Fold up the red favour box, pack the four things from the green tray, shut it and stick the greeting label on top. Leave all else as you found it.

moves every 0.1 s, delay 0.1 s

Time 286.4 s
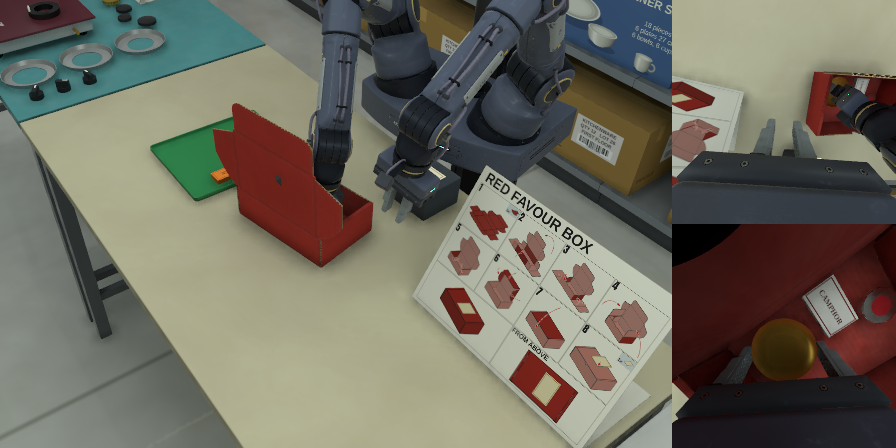C541 R495759535483599495472500596093e512642589 L533718506485598515430479568024e591618541

hold
hold
hold
R500473501500500500460
R499447503500500500460e496470524
R493440512500498499490
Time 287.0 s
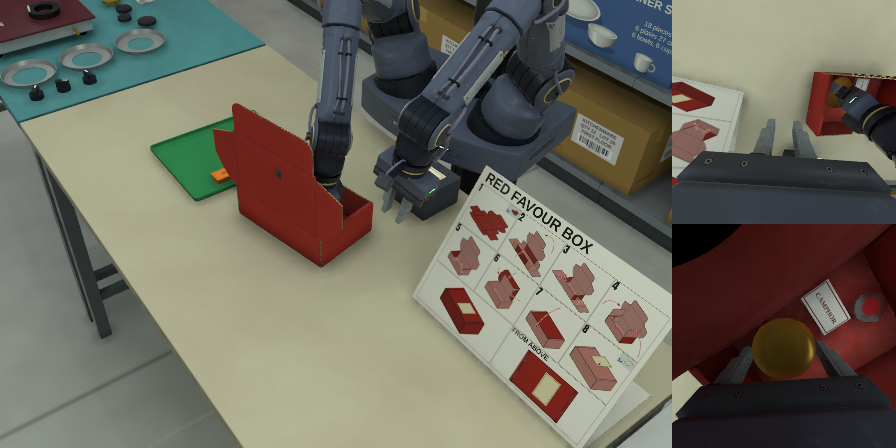C541 R495748535483598495472500596091e512635594 L533718506485598515430479568024e591618541

R485450524501496498490
R475469537501494497490
R468488547501493497500
R464497553502492496500
R466499552502492496500
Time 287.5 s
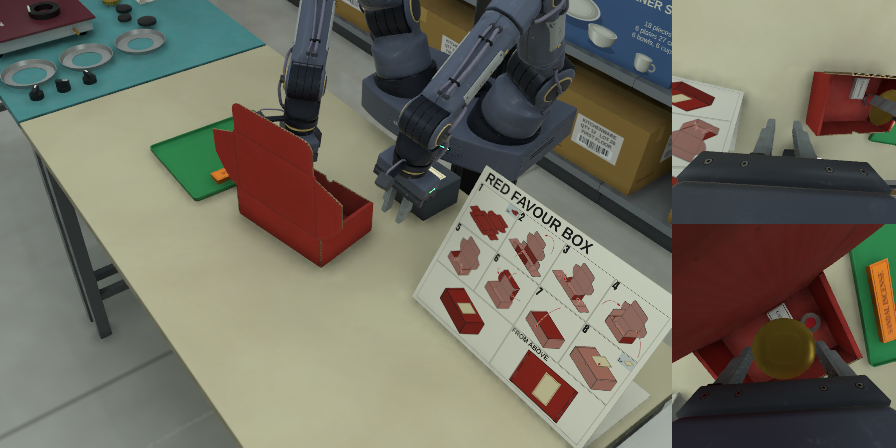C541 R481733555489599495461500592091e501623615 L533718506485598515430479568024e591618541

R465501554502492496500
R466502552502492496500
R466507552503491496500
R466512552503491497500
R467516550502492497500
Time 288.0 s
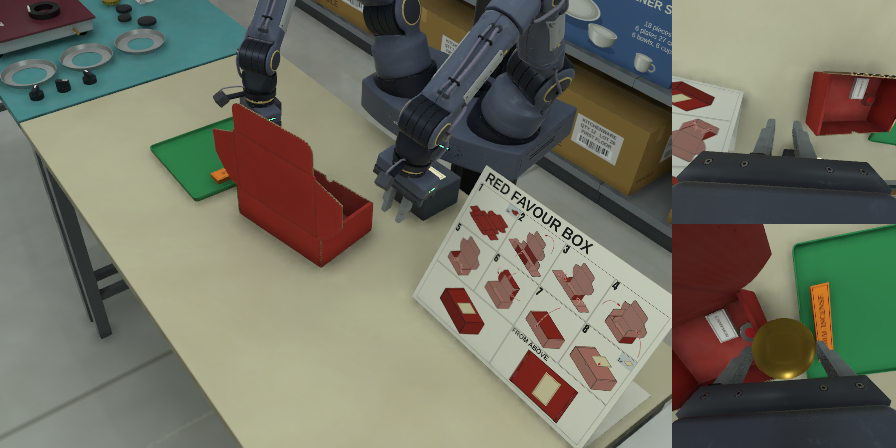C541 R462737584497600498446500584091e490623635 L533718506485598515430479568024e591618541

R470518547502493497500
R482511529
R495503510501498500500
hold
hold
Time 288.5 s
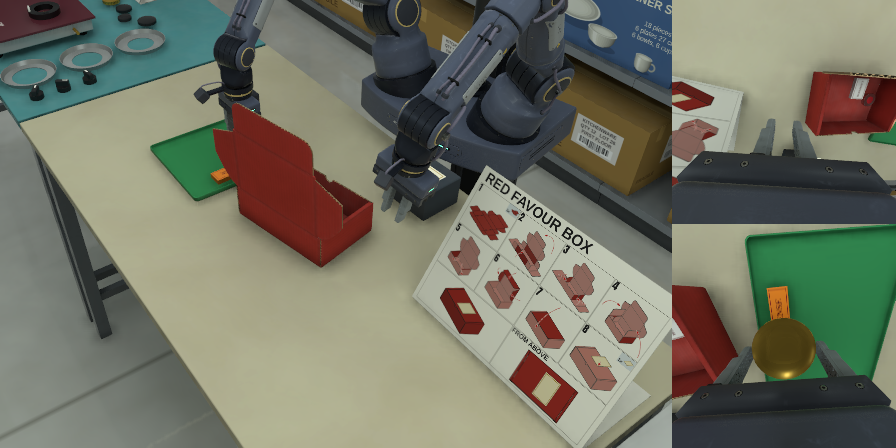C541 R454742597500600500440500580091e485626641 L533718506485598515430479568024e591618541

R501499500
hold
R503490496500501500500
R508475489499502501500
R516473478499504502500
R524485467499506502500e510495487
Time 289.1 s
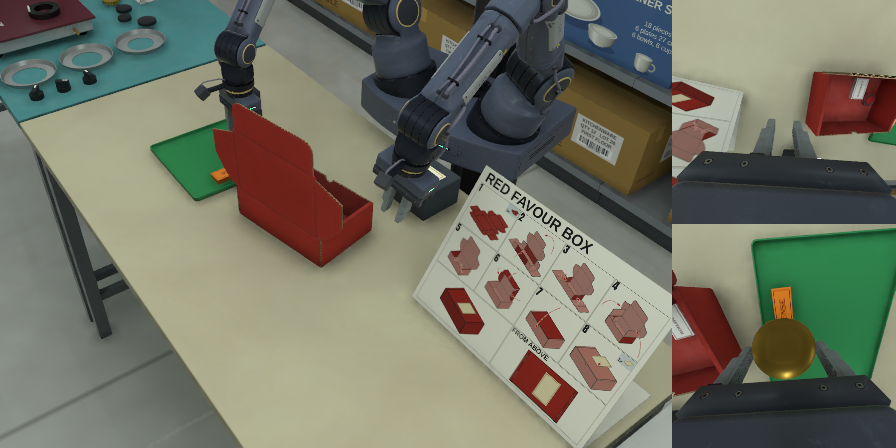C541 R456735593499600499442500581091e489622640 L533718506485598515430479568024e591618541

R528496460498506503500
R529500458498506503500
R530500459498507503500
R529500459498507503500
R528500460498507503500
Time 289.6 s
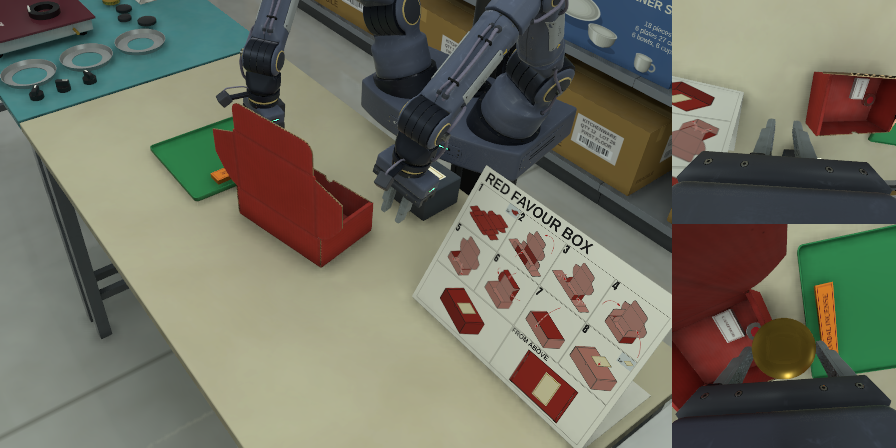C541 R471734571494600497453499588091e495622626 L533718506485598515430479568024e591618541

R529500458498507503500
R529500459498506503500
R529500460498506503500
R528500460498507503500
R528501460498507503500
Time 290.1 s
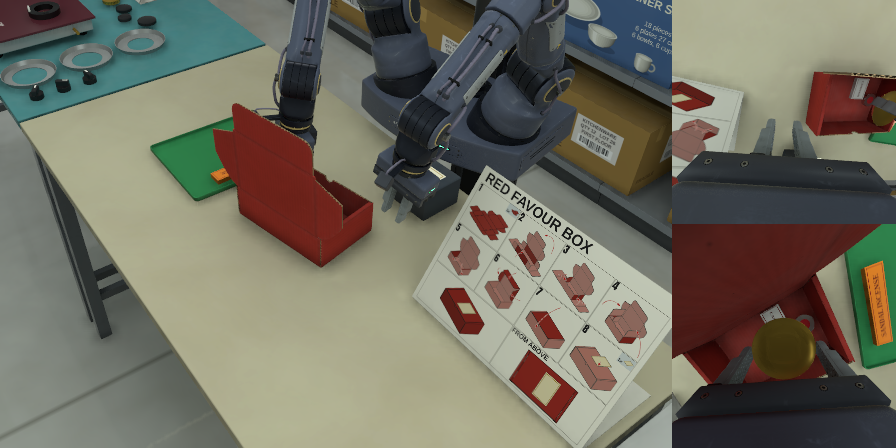C541 R486734548488599496464500593091e506626608 L533718506485598515430479568024e591618541

R525510465499506503500
R516526477499503502500
R508540489499501501500
R502547497e498527478
R501541501e496525482
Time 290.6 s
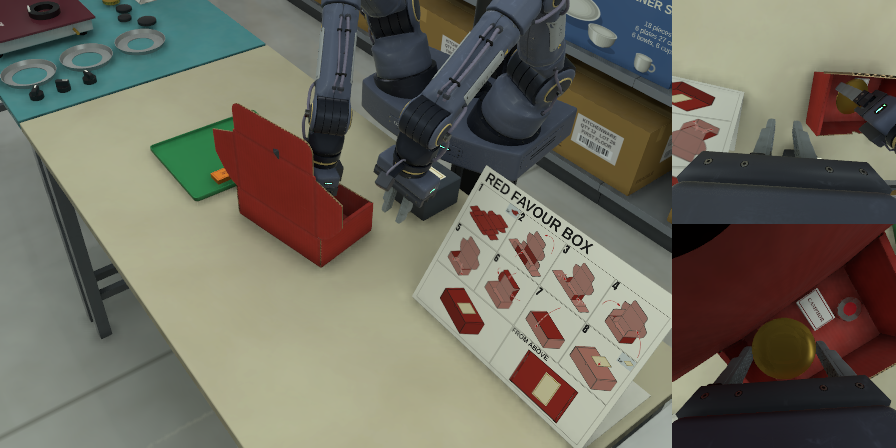C541 R495748535484599496471499596091e512637592 L533718506485598515430479568024e591618541

R501525502499500500500e498515490
R500512502499500500510e499508495
R500504502500500500500e499504498
Re499502499
hold
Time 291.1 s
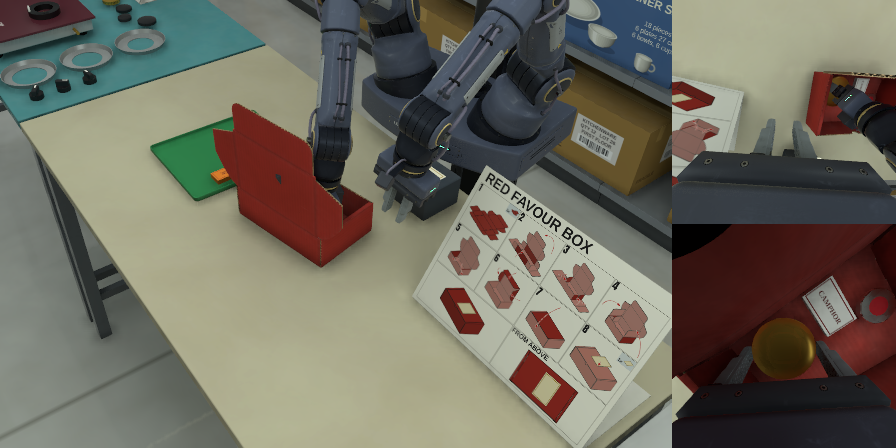C541 R495758535483598495471500596092e511642590 L533718506485598515430479568024e591618541

hold
hold
hold
hold
R500472501
R499447503
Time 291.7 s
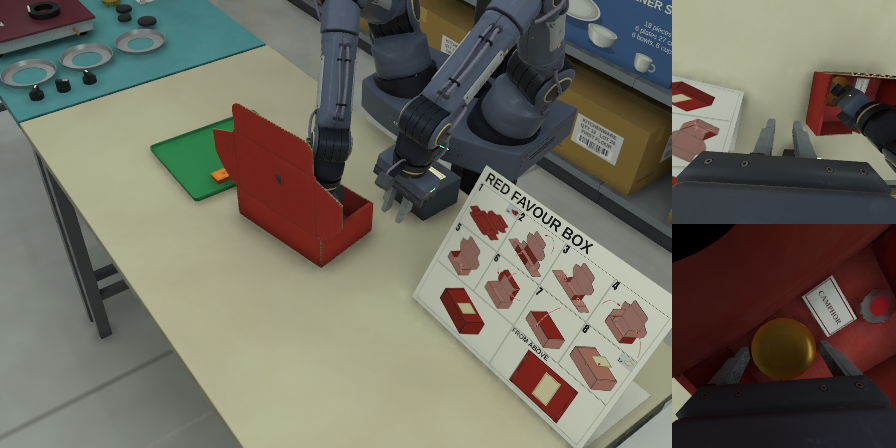C541 R495754535484599495471500596101e511639591 L533718506485598515430479568024e591618541

R493441512500498499500
R484452525501496498460
R474470539502494497460
R468489548502493497460
R466498551502492496500
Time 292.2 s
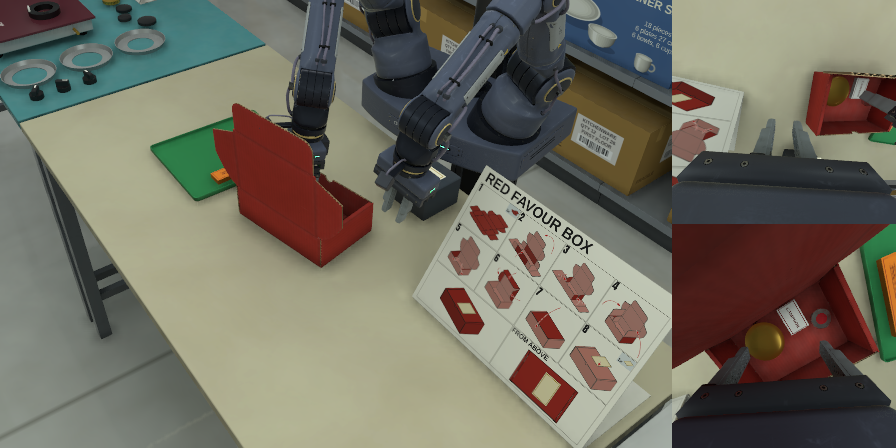C541 R485734550487599495463500593097e504624611 L533718506485598515430479568024e591618541

R465499553502492496460e471494541
R466501552502492496500
R466503553502491496500
R467507551502492496500
R467511551502492497500
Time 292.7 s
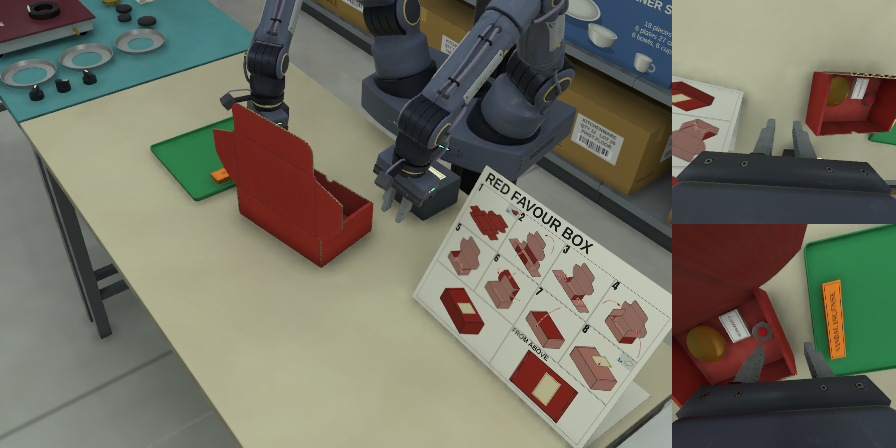C541 R466735578496600497449500586057e491622632 L533718506485598515430479568024e591618541

R467516551502492497500
R470518545502493497500
R482512528502495498500
R495503509501498500500
R501499501
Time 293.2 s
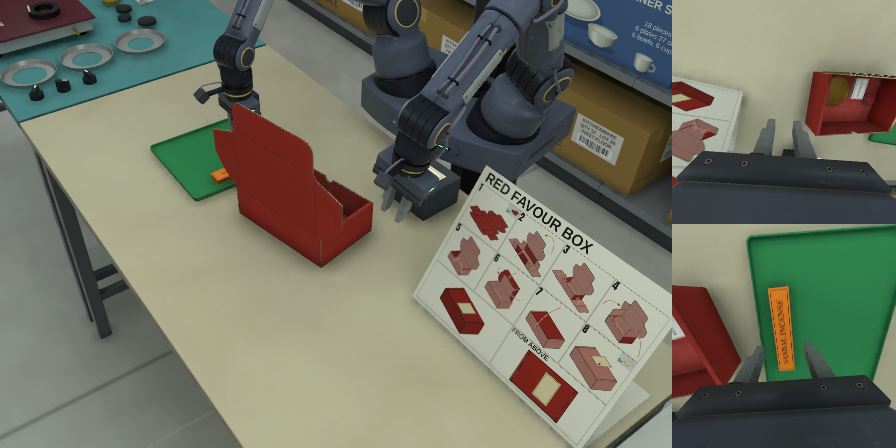C541 R453742597500600500440501580057e484626641 L533718506485598515430479568024e591618541

hold
hold
hold
R500514499500500500494
R499528498
R499534498
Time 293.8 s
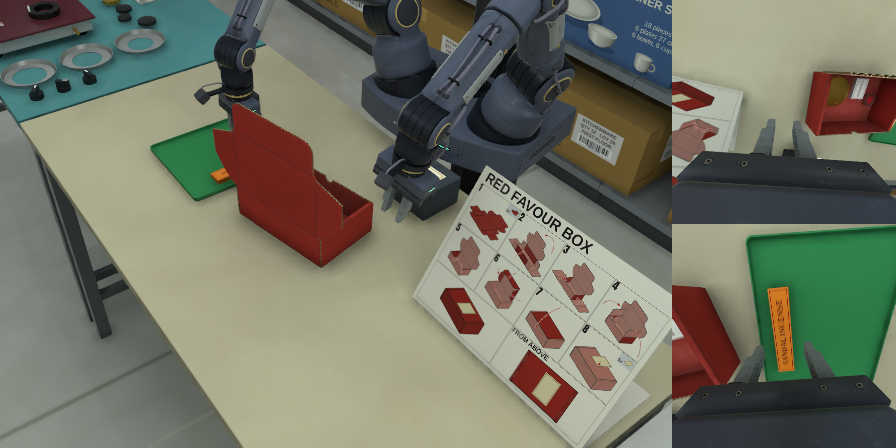C541 R453746597500600500440500580057e482630638 L533718506485598515430479568024e591618541

R500530499
R501522500
R501513501
R501505501500499500500
hold
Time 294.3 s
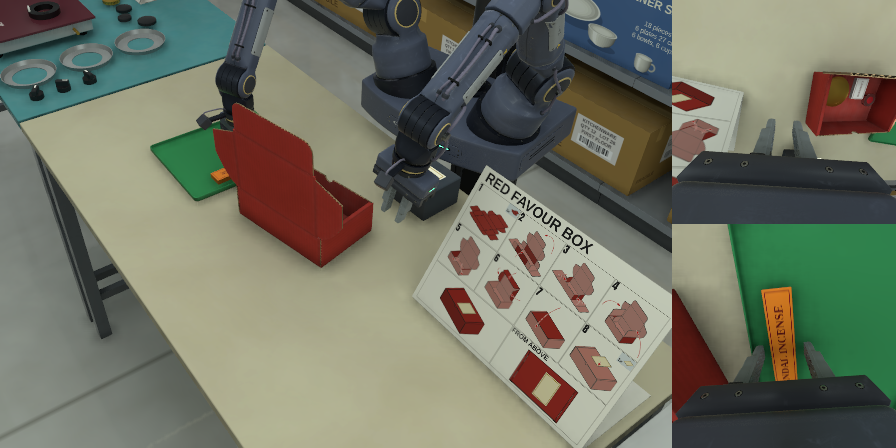C541 R453759596500600500440500580051e478636634 L533718506485598515430479568024e591618541

hold
R501499500500500500478
hold
hold
hold
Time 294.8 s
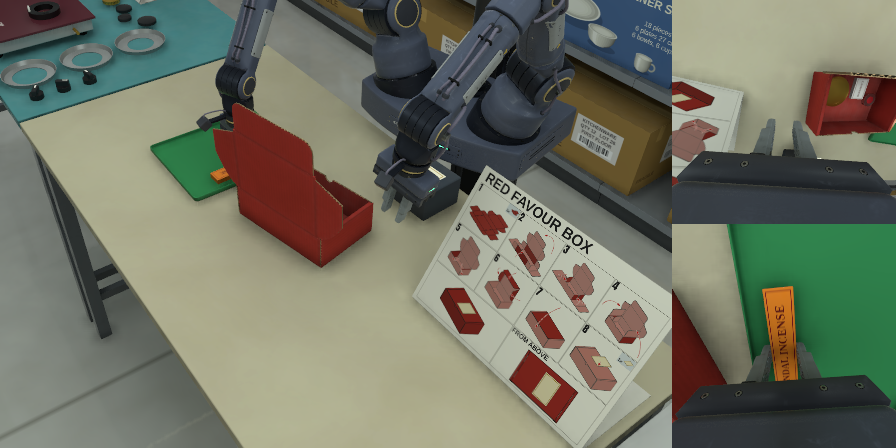C541 R453759596500600500440500580034e478636634 L533718506485598515430479568024e591618541

hold
R501499500500500500493
hold
R500499500500500501504
hold
R501499501
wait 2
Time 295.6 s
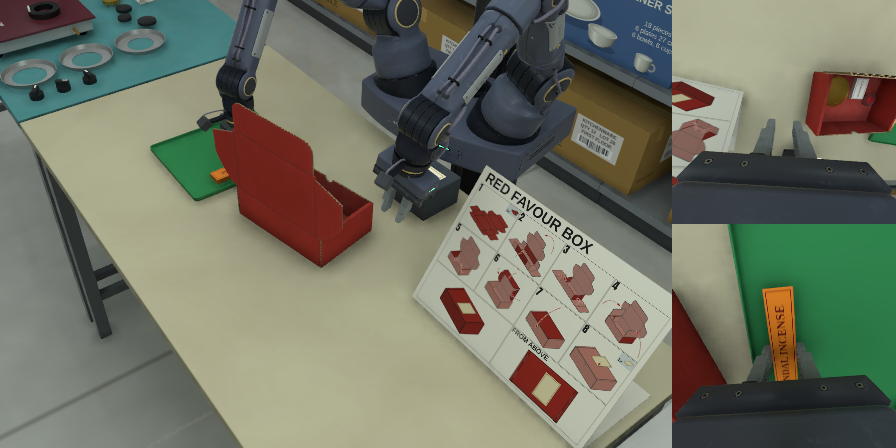C541 R453759596500600500440500580034e478636634 L533718506485598515430479568024e591618541

hold
hold
R501469500
R504441498500496500500
R515439488500484500500
R525458479500473499500
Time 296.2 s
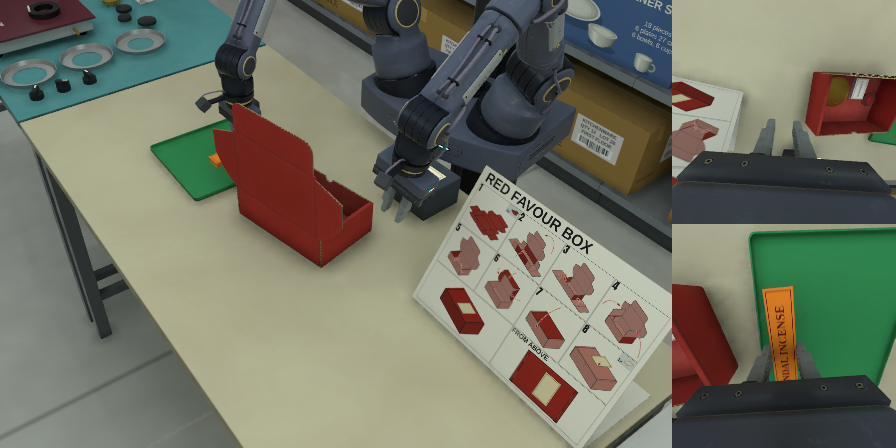C541 R456741594499600500431500573034e485625640 L533718506485598515430479568024e591618541

R530476473500466499500e506494500
R532489471500463500500e501501493
R534497471500461500500
R535499471500461500500
R534500471500462500500
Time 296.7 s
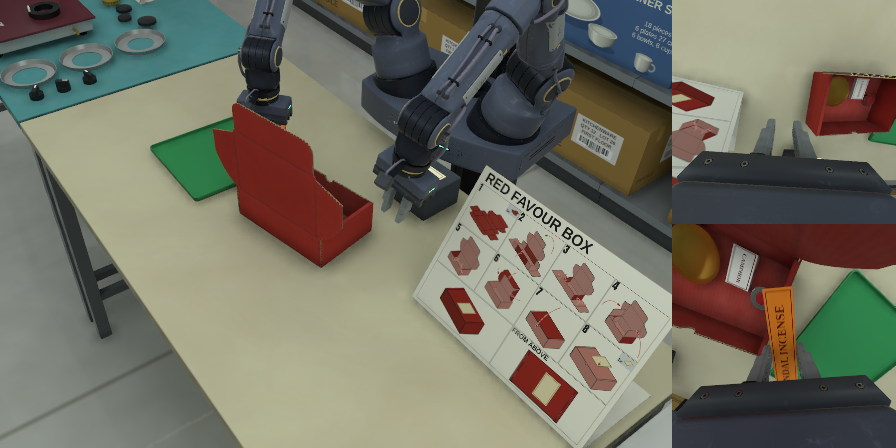C541 R473734578500600500401500511034e487625636 L533718506485598515430479568024e591618541

R534501470500462500500
R534502470500462500500
R533502471499463500500
R533501471499462500500
R531501473500464500500
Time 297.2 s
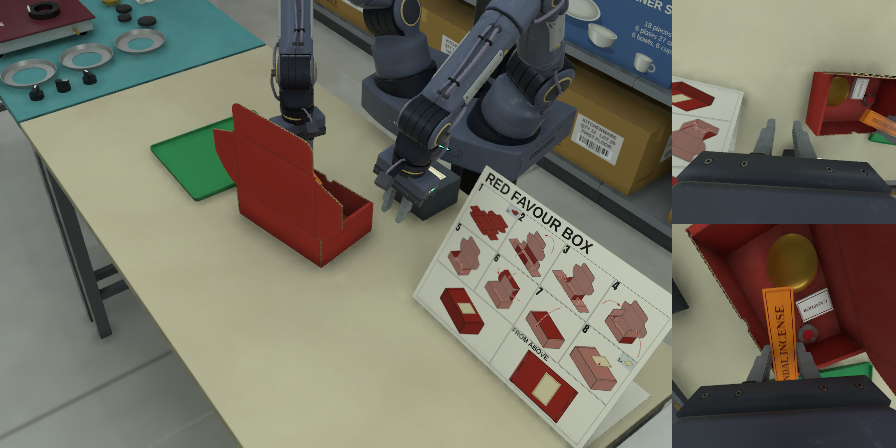C541 R491735561500600500418500442034e487630624 L533718506485598515430479568024e591618541

R520500484500479500500
R507500495499493500500
hold
hold
R500512501
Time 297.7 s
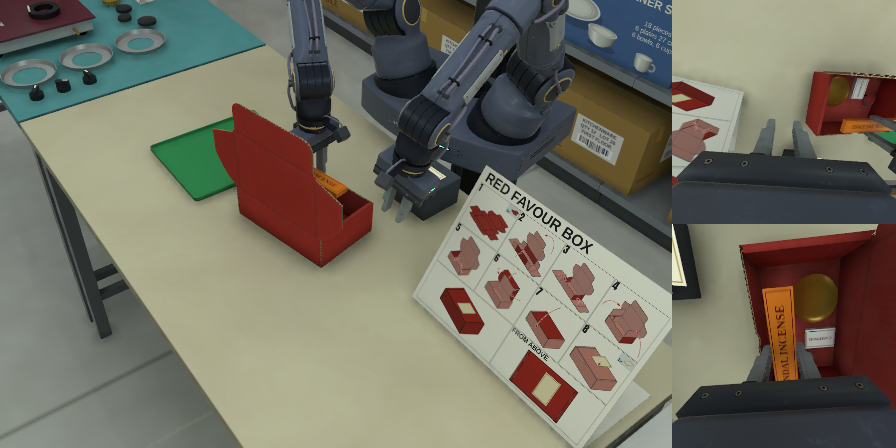C541 R496736557500600499431499427034e487632621 L533718506485598515430479568024e591618541

R500526501
R500531501
R501530501500500500500e493519486
R501530501
R500529501
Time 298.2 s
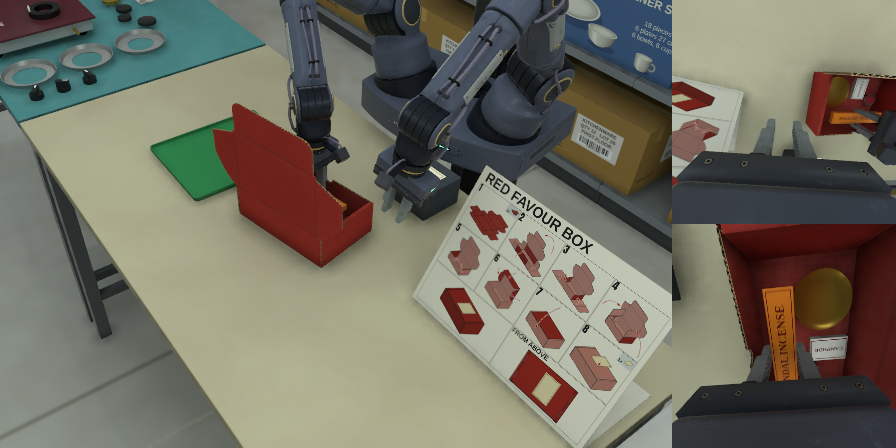C541 R496752556500600500431500427034e484640614 L533718506485598515430479568024e591618541

R500522501
R501515501500500500510
R501507501500500500508
hold
R500499500
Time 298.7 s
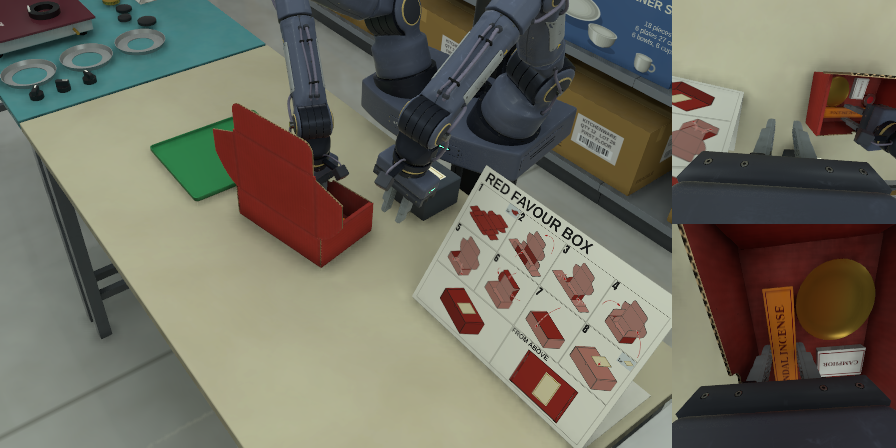C541 R496759557500600500431500428043e484644610 L533718506485598515430479568024e591618541

hold
hold
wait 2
R501472501
R500444501
R498434500498500502500
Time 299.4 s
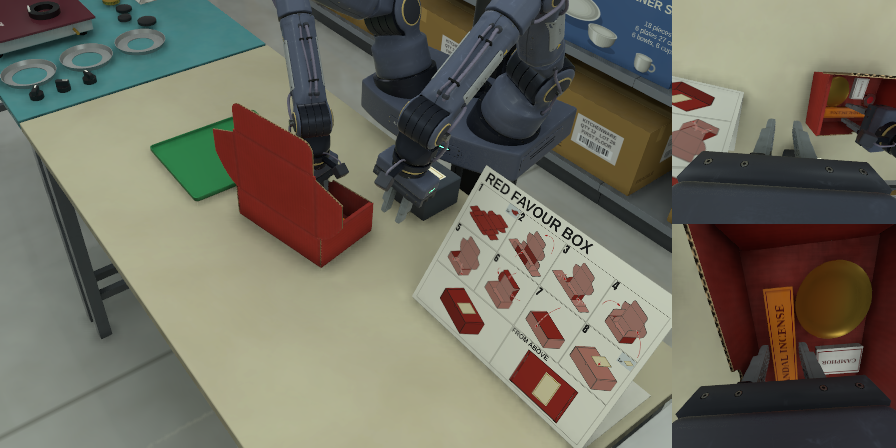C541 R495751556500600500431500428042e485638616 L533718506485598515430479568024e591618541

R495434500496500504540
R489436497490500510540
R482437495484500515540
R479437494482500517540e522469540
R480438494483500516540
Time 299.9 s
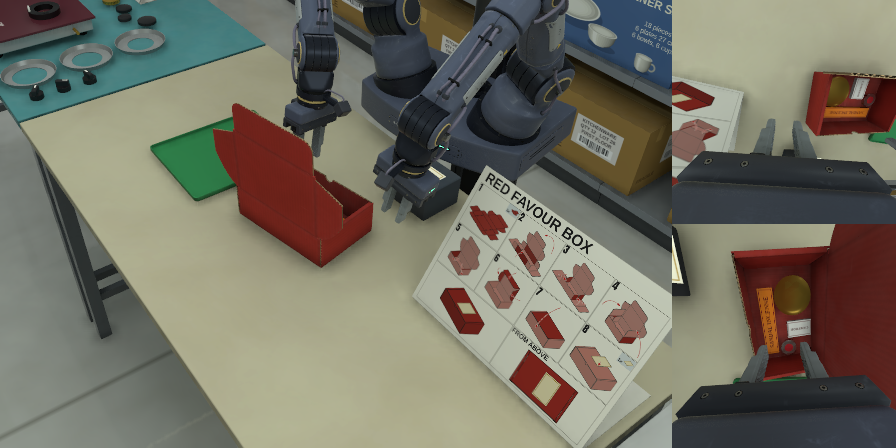C541 R489716555483597482433475430060e496618635 L533718506485598515430479568024e591618541

R483436493488500512540
R486439491494500506528
R479456479499500500500
R469478467504500496500
R464503461509500492500
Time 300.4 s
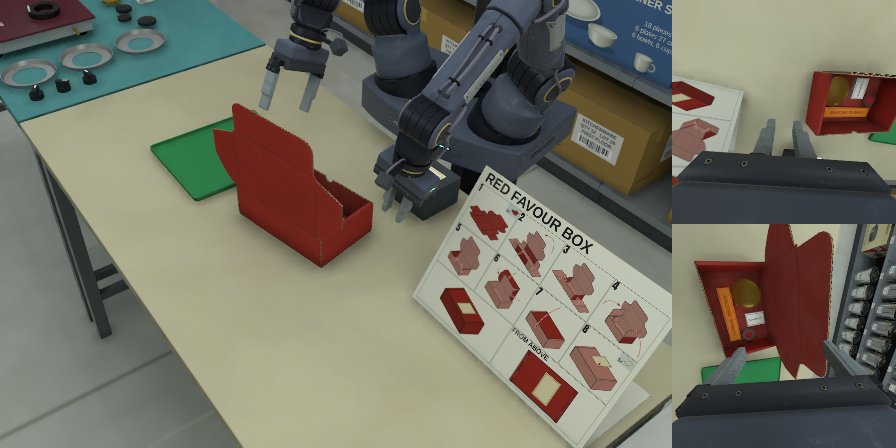C541 R478687547471590468438457435110e498616639 L533718506485598515430479568024e591618541

R465520462512500489500
R474532472515500486500
R484536482517500485500
R491529490513500488500
R497514497
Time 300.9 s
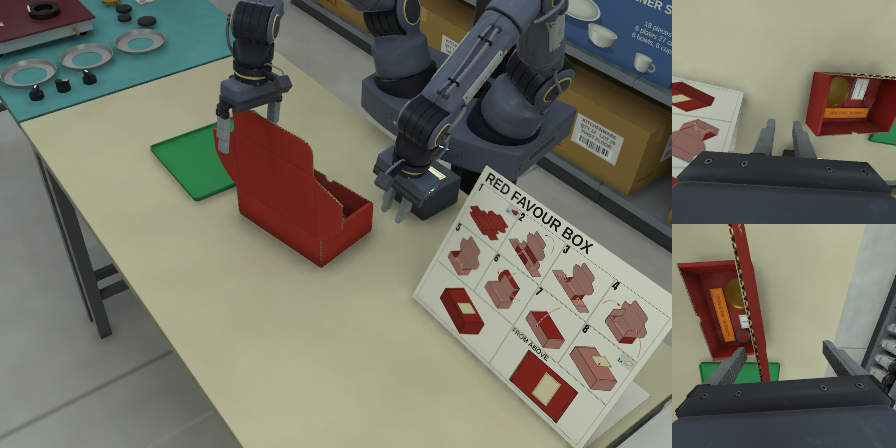C541 R463700531494600494432492428110e488640609 L533718506485598515430479568024e591618541

hold
hold
R500499501500500500500
hold
hold
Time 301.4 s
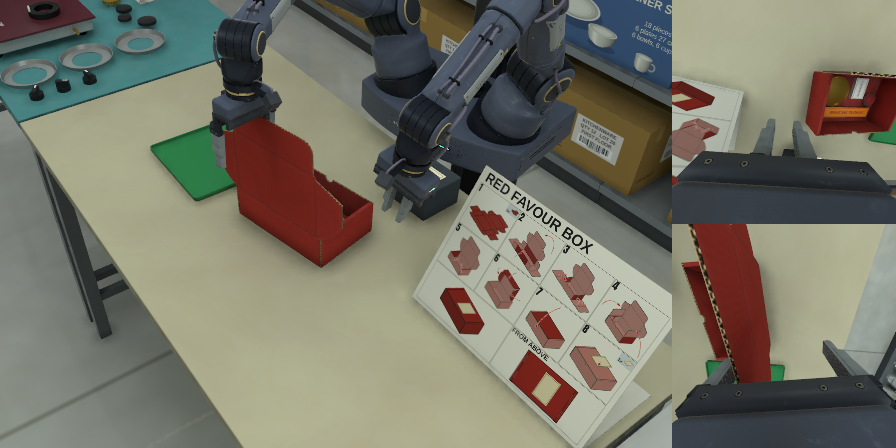C541 R463702531497600496431495427110e488641608 L533718506485598515430479568024e591618541

R499504499502500498500
R500509500504500496500
R506513507504500496500
R514512516503500498500
R523513525501500500500
